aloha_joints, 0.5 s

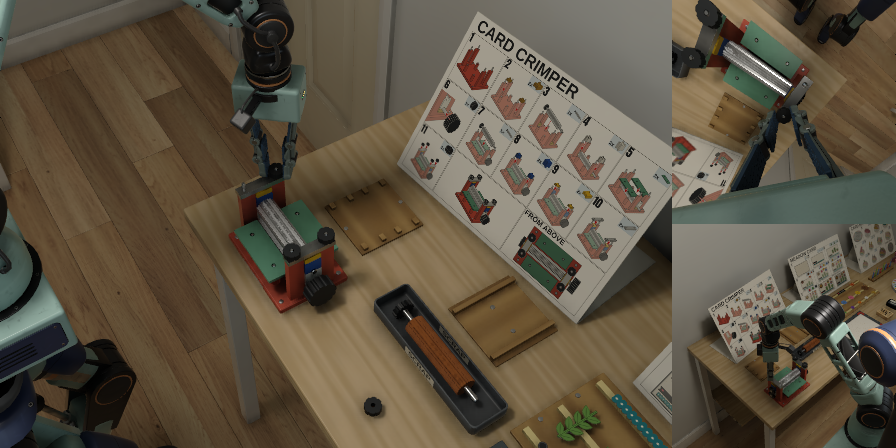R joints -27 29 -30 112 21 44 116, 480 16 142, 1 0 -100, -74 67 0, 24. Torso joints 376. Base. Camera 63 -766 1104, 35 51 -78, 83 -56 1
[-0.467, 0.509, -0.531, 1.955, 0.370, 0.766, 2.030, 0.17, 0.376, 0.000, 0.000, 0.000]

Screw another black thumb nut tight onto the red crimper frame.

[-0.467, 0.509, -0.531, 1.955, 0.370, 0.766, 2.031, 0.28, 0.376, 0.000, 0.000, 0.000]
